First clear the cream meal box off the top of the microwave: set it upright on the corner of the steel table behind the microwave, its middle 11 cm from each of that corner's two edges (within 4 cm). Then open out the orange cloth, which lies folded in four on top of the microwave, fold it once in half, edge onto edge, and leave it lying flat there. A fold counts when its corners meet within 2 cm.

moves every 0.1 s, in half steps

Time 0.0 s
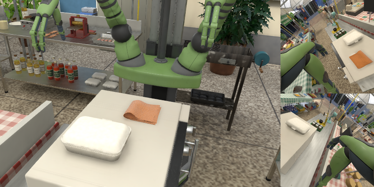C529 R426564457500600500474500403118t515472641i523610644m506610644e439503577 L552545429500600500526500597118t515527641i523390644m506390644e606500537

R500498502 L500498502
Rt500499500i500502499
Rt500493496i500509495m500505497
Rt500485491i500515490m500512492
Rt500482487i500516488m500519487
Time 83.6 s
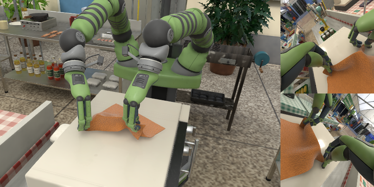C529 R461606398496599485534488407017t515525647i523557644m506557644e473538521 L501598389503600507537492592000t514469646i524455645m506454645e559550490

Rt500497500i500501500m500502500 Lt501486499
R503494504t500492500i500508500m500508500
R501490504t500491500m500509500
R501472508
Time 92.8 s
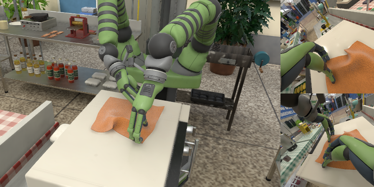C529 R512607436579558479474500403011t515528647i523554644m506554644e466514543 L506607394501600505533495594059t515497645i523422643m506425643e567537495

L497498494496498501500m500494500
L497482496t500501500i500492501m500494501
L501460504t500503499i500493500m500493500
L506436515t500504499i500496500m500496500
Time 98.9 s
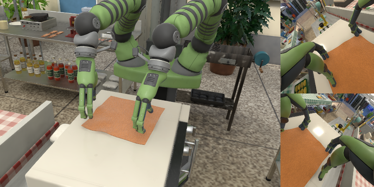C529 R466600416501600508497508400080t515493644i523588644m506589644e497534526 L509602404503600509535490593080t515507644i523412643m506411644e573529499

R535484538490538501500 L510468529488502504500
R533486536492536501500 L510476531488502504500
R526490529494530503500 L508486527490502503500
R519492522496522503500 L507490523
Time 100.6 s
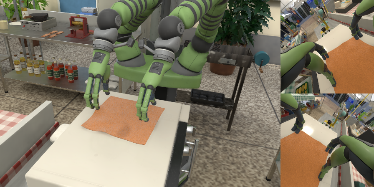C529 R473599423501600501471501404080t515493644i523588644m506589644e514531535 L512599409501600501537498593080t515507644i523412643m506411644e578520507

R503546504e501512492 L502546500
R500544502e499512490 L502544500
R500540502e499512490 L500536502
R501534504e501512490 L498532502
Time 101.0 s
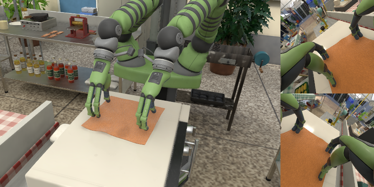C529 R473606422500600501471501404080t515493644i523588644m506589644e514533534 L512606409501600501537498593080t515507644i523412643m506411644e577521505

R501524504500502500500e501510492 L498522502
hold
L501504504
R500504502502500500500
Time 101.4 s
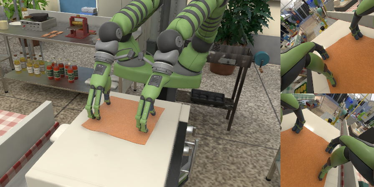C529 R473608423500600500470500405080t515493644i523588644m506588644e515533534 L512608409501600501537499593080t515507644i523412643m506412644e577522505

hold
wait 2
L500502502t500498500i500501500m500501500
R498502502504500499500t500504501i500497500m500498500 Lt500494502i500504500m500502500
Rt500509503i500494500m500497500 L500500502504500499500t500489503i500508500m500504500
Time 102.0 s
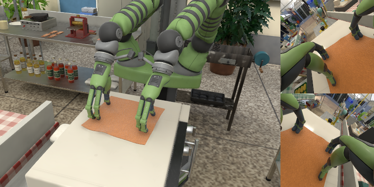C529 R473608422500600501470501405079t515493644i523588644m506588644e515534533 L512608409501600501537499593077t515505644i523413643m506412643e577522505

R498502502506500497500t500512503i500491500m500496500 Lt500488503i499509500m500505500
Rt500511502i499492499m500495499 L500502502504500497500t500489503i499508500m500505500
Rt501510501i499493499m500495499 L500502502504500497500t500490502i500507500m500505500
R500504502504500499500t501510501i500494499m500494499 Lt500491501i500507499m500505499
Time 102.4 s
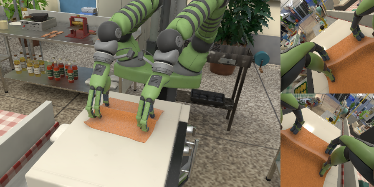C529 R473608423501600503470503405061t515503646i522578643m506582643e514534533 L512607409502600503537497593058t515494647i523423643m506419643e577523504

Rt501510502i500493500m500494500 Lt500491500m500505499
Rt500510502i500493500m500494500 L498502502502500500500t501491500i500505499m500505499
R498502502502500500500t500510501i500494499m500494500 L498502502t501491501i500505500m500505500
Rt501510501i500495499m500495500 Lt501491501i500506500m500506500
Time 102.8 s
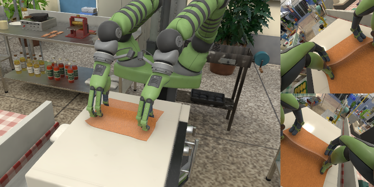C529 R473608423501600505470505405047t514510647i522570642m506574642e514535532 L512608409502600504537495593044t515487647i523430643m506426642e577523503

Rt501510501i500496500m500495500 Lt500491501i500506500m500506500
Rt501510501i500495500m500495500 L500502502502500498500t500491501i500506499m500505500
R498504502500500500500t500500499i501502502m500500501 Lt500494501i500503500m500504501
Rt500501499i501500501m500497501 Lt500502499i501499501m500500501
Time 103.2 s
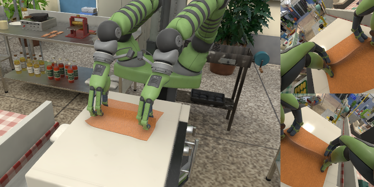C529 R473608423501600506470506405039t515514646i523567643m506570643e514535532 L512607409503600505537494593033t515482647i523436642m506432643e576524503

R498504502502500500500t500502500m500500501 Lt500501499i501500502m500503501
L500502502502500500500i500498501m500500501
R500504502502500498500t500505500i500496500m500496500 L500502502t500494501i499503500m500502500
R500504502502500498500 L498502502504502497500t500488501i499506498m500504499
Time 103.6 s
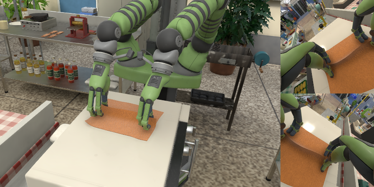C529 R473608423502600506470507405035t515516646i523565643m506567643e513535531 L512608409503600506537493593032t515481647i523436643m506433643e576524503

R500504502504500497500t500505500m500496500 Lt501487501i499507498
Rt500505500i500496501m500496501 L498502502504500497500t501489500i500506499m500504499
R498504502504500499500t500505500m500496501 Lt501491500i500504500m500504500
R498504502504500499500t500505500i500496500m500496500 L500504502504500499500t501492500i500504500m500504500
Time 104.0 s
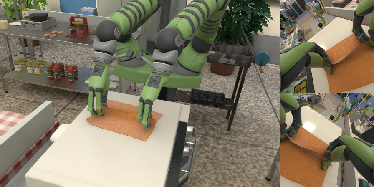C529 R473607422503600508470508405026t515521647i523561644m506562644e512536530 L512607409504600508537491592017t515472647i522443642m506438642e576525502

R498504502506500499500t500505500i500495500m500495500 L500504502504500499500t500502499i501497502m500500501
Rt500505500m501495500 L500504502504500497500t500501499i501501502m500503501
R498504502506500499500i500496500m501495500 L498504500504500497500t500499499m500506501
Rt500505500i500496500m500495500 L498502502504500497500t500497500i500503501m500509501
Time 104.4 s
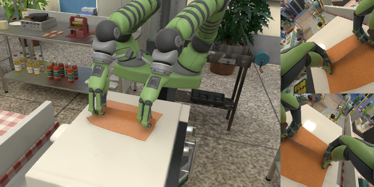C529 R473608422503599511470511405016t515525646i523555643m506556644e512537529 L512608408505599510537489592012t515472646i523445643m506443644e576526501

R501504504506500497500t500505500i500496500m500495500 L501502504506500497500t500495499i500504500m500505500
Rt500505500i500496501m500495500 L501502504t500495500i500504501m500505500
Rt500505500i500496501m500495500 Li500505500m500506499
R501504504t500505500i500495501m500495500 Lt500495500i500505500
